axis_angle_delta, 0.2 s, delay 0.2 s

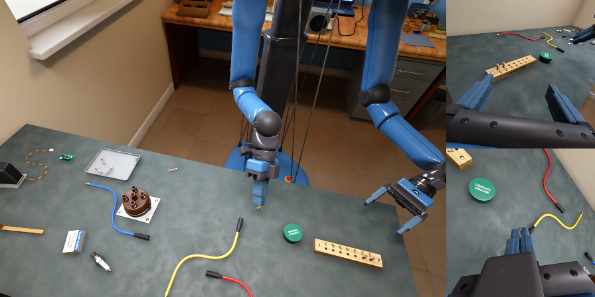R 527 -242 89, 63 -15 -76, 43 -76 50, 6. L 612 110 76, 36 -87 -34, -92 -38 0, 94. Base. Camera 849 -411 708, -65 11 -75, 14 99 3

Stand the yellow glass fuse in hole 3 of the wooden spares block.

right position: 6.7 10.8 -0.5; rotation: 0.98 -0.18 -0.07 18.6; gripper: 0.6
base: 0.0 0.0 0.0
